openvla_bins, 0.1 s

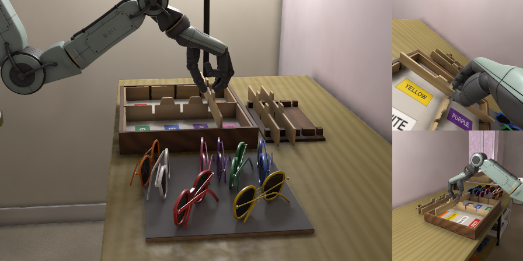R 35 -114 1366, 8 93 36, 98 -13 12, 14, tips 19 40 148, 31 73 150, 8 73 150, -14 49 80. Base. Camera 467, 0 -94 -35

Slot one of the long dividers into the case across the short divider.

128 125 127 126 122 125 32 128 128 128 128 128 128 128 128 128 128 128 128 128 128 128
